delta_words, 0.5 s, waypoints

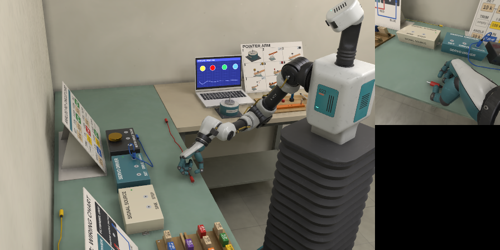R 51 954 1389, 11 87 -49, -97 -1 -23, 13, tips 18 27 106, 18 67 108, 6 44 74, -10 40 66, -21 39 60. Base. Camera 977, 2 46 89, 100 -4 0

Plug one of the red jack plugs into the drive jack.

R left 1 down 26 open 1t500500500i500500500m500500500r500500500l500500500 B500500500
